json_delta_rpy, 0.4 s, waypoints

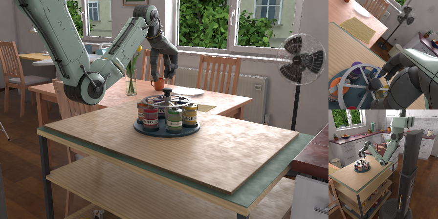R 637 57 233, 1 0 -100, 100 10 1, 62, tips 19 16 149, 31 97 150, 8 97 150, -13 48 79. Base. Camera -305 -811 457, 71 65 -27, 67 -74 1

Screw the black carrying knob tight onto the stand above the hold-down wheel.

{"arm": {"position": {"x": -32.1, "y": -2.8, "z": 27.6}, "rotation": {"roll": -0.2, "pitch": 0.5, "yaw": -8.0}, "grip": 0.70, "thumb": {"thumb_x": 0.0, "thumb_y": -9.2, "thumb_z": 0.0}, "index": {"index_x": 0.0, "index_y": 9.1, "index_z": 0.0}, "middle": {"middle_x": 0.0, "middle_y": 9.1, "middle_z": 0.3}, "ring": {"ring_x": -0.1, "ring_y": 0.8, "ring_z": -0.8}}, "base": {"forward": 0.1, "left": 0.0, "turn_left": 0.0}}
